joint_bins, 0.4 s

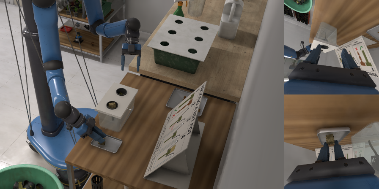R joints 55 0 97 -135 75 113, 451 -482 39, 75 11 -65, -15 99 0, 20. L joints -29 10 113 30 -89 -37, 461 -120 183, 19 -68 -71, 96 27 0, 66. Torso joints 744. Base. Camera 863 -1458 1249, -18 73 -66, 95 29 6

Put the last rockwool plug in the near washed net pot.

126 123 163 126 139 141 48 128 128 128 128 128 128 179 128 128 128 128
